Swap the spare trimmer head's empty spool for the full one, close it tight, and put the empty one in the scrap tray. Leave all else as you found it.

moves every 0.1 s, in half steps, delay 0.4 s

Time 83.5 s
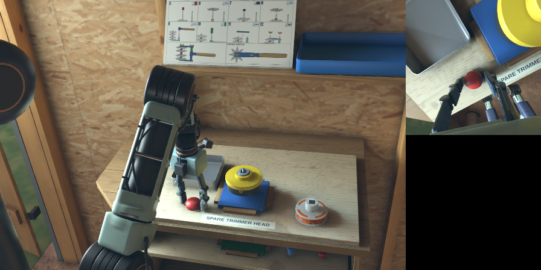C531 R478725521500600500586500449063e479599454

R518444502509506494500
R530446505513510490503
R539454509519514487500
R548462509521516485504
R551468509523518483500
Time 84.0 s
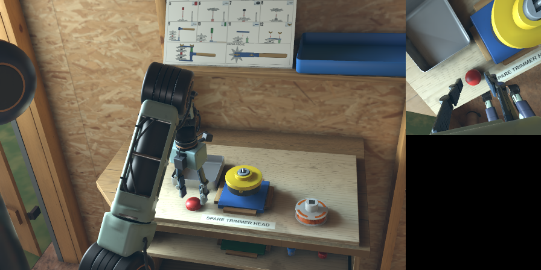C531 R479718521501600502586500448063e478595449

R551468509521518482500
R551468509520518480500
R552468511521518479504
R554470509523520478500
R552476508520520478500
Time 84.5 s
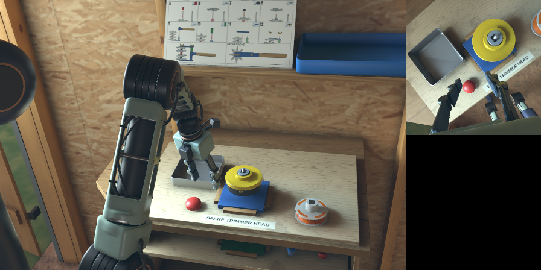C531 R490706523514597518578500437068e473586439

R552482511519518476500
R549488510517516478503
R542492506514516480500
R534496503512514483500
R521498504509508489500
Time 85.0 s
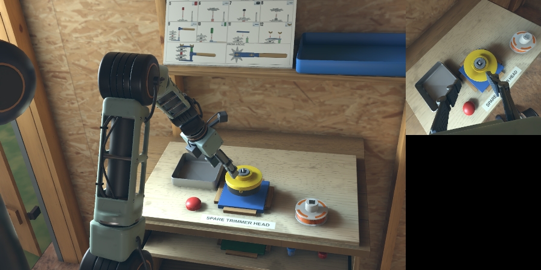C531 R504698526537587532566500424072e464582436

R513498504504504493500
hold
hold
hold
hold
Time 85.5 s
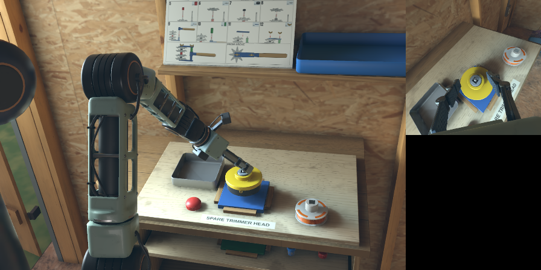C531 R514696528554576537556500417075e456584440

hold
R503514500500502500496
R506526500500502500492
R507536501
R507536501
R503528500
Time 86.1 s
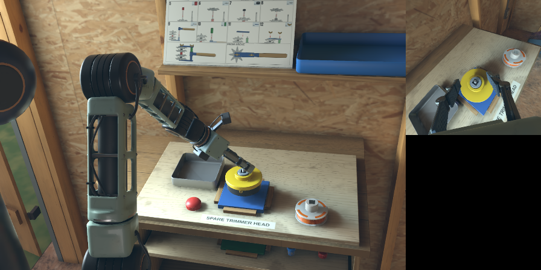C531 R515696528556574537555500417075e455584441

R500514500
R501504499
hold
hold
R500500500500500500472
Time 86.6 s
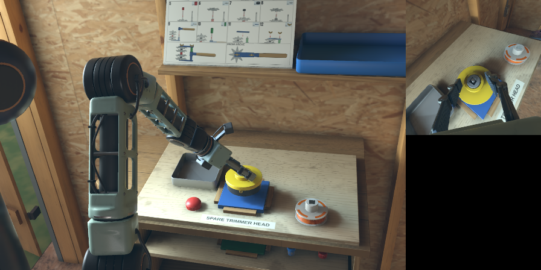C531 R516704528556575536555500416067e454588447

hold
hold
hold
hold
R501500499500500500500
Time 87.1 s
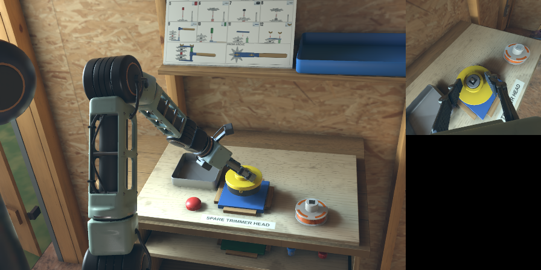C531 R517704528556574536555500416062e454588447

hold
hold
R501496499
R501492499
R501482499
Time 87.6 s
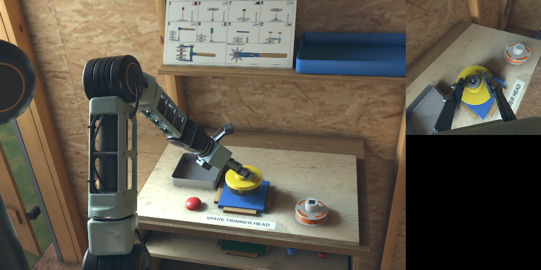C531 R516704528556574537555500416051e454588447

R501468499
R507446501
R514450506
R535456513500504500500
R556462518500508500500
R579480526500510500500
